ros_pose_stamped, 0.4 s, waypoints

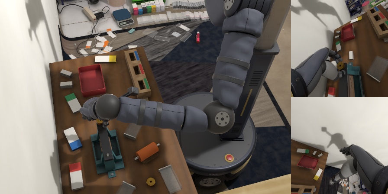R 542 6 403, 0 0 -100, 100 0 0, 96, tips 15 -12 123, 21 106 124, 4 106 125, -13 107 122, -28 104 102. L 512 366 109, -1 0 -100, -62 79 1, 32, tips 15 -23 124, 24 -70 125, 7 -71 126, -10 -41 63, -22 -39 58. Camera 360 993 1029, 0 -62 -79, -100 1 -1
right_pose: {position: {x: 0.5420, y: 0.0059, z: 0.4032}, orientation: {x: 0.707, y: 0.707, z: 0.000, w: 0.000}}
right_gripper: {position: 0.0960}
right_thumb: {thumb_x: 0.0149, thumb_y: -0.0120, thumb_z: 0.1231}
right_index: {index_x: 0.0211, index_y: 0.1056, index_z: 0.1242}
right_middle: {middle_x: 0.0039, middle_y: 0.1063, middle_z: 0.1253}
right_ring: {ring_x: -0.0126, ring_y: 0.1067, ring_z: 0.1216}
right_little: {little_x: -0.0282, little_y: 0.1044, little_z: 0.1022}
left_pose: {position: {x: 0.5123, y: 0.3657, z: 0.1095}, orientation: {x: 0.327, y: -0.945, z: -0.004, w: 0.004}}
left_gripper: {position: 0.0324}
left_thumb: {thumb_x: 0.0151, thumb_y: -0.0230, thumb_z: 0.1244}
left_index: {index_x: 0.0240, index_y: -0.0701, index_z: 0.1253}
left_middle: {middle_x: 0.0067, middle_y: -0.0707, middle_z: 0.1258}
left_ring: {ring_x: -0.0104, ring_y: -0.0409, ring_z: 0.0625}
left_little: {little_x: -0.0217, little_y: -0.0393, little_z: 0.0584}

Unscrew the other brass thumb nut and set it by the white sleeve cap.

right_pose: {position: {x: 0.5422, y: 0.0055, z: 0.4028}, orientation: {x: 0.707, y: 0.707, z: -0.001, w: 0.000}}
left_pose: {position: {x: 0.5122, y: 0.3655, z: 0.1093}, orientation: {x: 0.038, y: -0.999, z: 0.003, w: 0.005}}
left_gripper: {position: 0.0208}
left_thumb: {thumb_x: 0.0152, thumb_y: -0.0290, thumb_z: 0.1244}
left_index: {index_x: 0.0240, index_y: -0.0651, index_z: 0.1253}
left_middle: {middle_x: 0.0067, middle_y: -0.0637, middle_z: 0.1256}
left_ring: {ring_x: -0.0104, ring_y: -0.0399, ring_z: 0.0665}
left_little: {little_x: -0.0216, little_y: -0.0396, little_z: 0.0596}
